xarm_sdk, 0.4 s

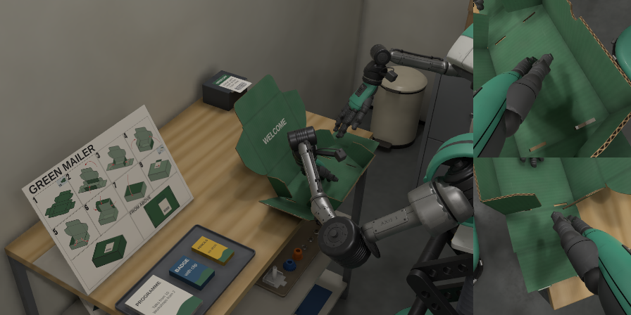R 440 -276 873, -37 -15 -92, 62 70 -36, 27, tips 55 104 74, 27 143 97, 4 149 108, -18 145 97, -40 123 85. L 463 66 823, -7 29 -95, -6 95 30, 30, tips 56 -104 74, 27 -143 96, 3 -154 102, -17 -142 101, -40 -121 88. Base. Camera -70 1288 1954, 43 -67 -60, -85 -53 -1
right.set_servo_cartesian([439.9, -275.5, 873.1, -158.3, -9.7, 134.8])
right.set_gripper_position(241)
right.move_thumb(55.3, 103.7, 74.4)
right.move_index(26.9, 143.3, 97.1)
right.move_middle(4.4, 148.6, 107.9)
right.move_ring(-17.8, 144.8, 97.1)
right.move_little(-39.8, 123.2, 84.8)
left.set_servo_cartesian([462.7, 65.7, 822.9, 162.7, -2.9, -175.6])
left.set_gripper_position(262)
left.move_thumb(55.7, -104.0, 74.3)
left.move_index(26.8, -143.3, 96.4)
left.move_middle(3.4, -154.0, 101.8)
left.move_ring(-17.3, -142.4, 100.8)
left.move_little(-39.7, -120.5, 88.2)
base.move(0.0, 0.0, 0.0)

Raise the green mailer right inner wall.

right.set_servo_cartesian([436.3, -285.6, 868.6, -159.4, -9.8, 135.7])
right.set_gripper_position(252)
right.move_index(26.5, 144.0, 96.4)
right.move_middle(4.4, 151.7, 103.6)
right.move_ring(-17.9, 145.6, 97.0)
right.move_little(-39.5, 122.6, 85.3)
left.set_servo_cartesian([463.1, 68.6, 813.0, 158.6, -3.6, -174.1])
left.set_gripper_position(132)
left.move_thumb(56.0, -103.7, 74.3)
left.move_index(26.6, -143.9, 96.5)
left.move_middle(-4.7, -146.0, 108.8)
left.move_ring(-17.5, -145.1, 97.1)
left.move_little(-40.3, -122.9, 84.9)
base.move(-0.1, 0.0, 0.0)
